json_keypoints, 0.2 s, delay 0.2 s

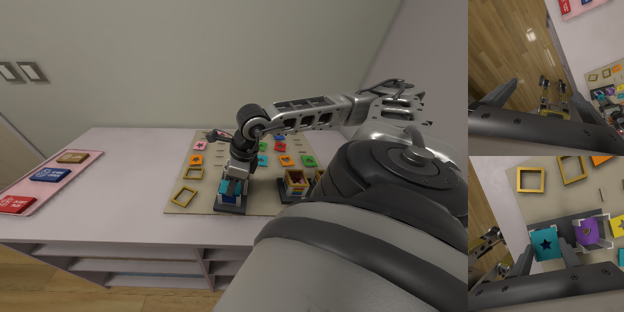R 292 -288 955, 19 13 -97, 52 -85 -1, 49. L 481 206 1340, 0 0 -100, 0 -100 0, 110. Base. Head -50 40. Camera 94 -65 1313, 49 -59 -64, -77 -64 0
{"right": {"points": [269.9, -303.2, 1071.7, 274.2, -258.1, 955.3, 310.3, -317.2, 954.3]}, "left": {"points": [480.5, 206.4, 1459.9, 480.7, 141.3, 1340.0, 480.6, 271.3, 1339.9]}, "base": [0.0, 0.0, 0.000], "head": [-0.871, 0.700]}

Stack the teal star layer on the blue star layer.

{"right": {"points": [268.9, -304.0, 1062.8, 274.8, -259.2, 946.7, 309.6, -316.0, 945.7]}, "left": {"points": [480.8, 206.5, 1459.8, 480.9, 141.4, 1339.8, 480.8, 271.4, 1339.8]}}
